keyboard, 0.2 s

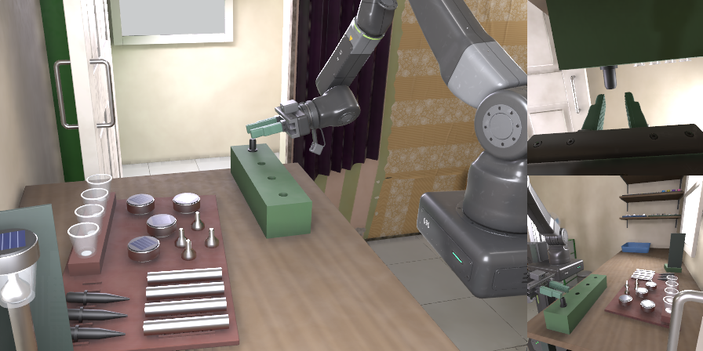R -17 406 1225, -94 19 -27, 28 -1 -96, 28. Camera 527, 1 39 92, 100 -1 0

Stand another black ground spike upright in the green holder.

> a16 r18 s31 q1 l3
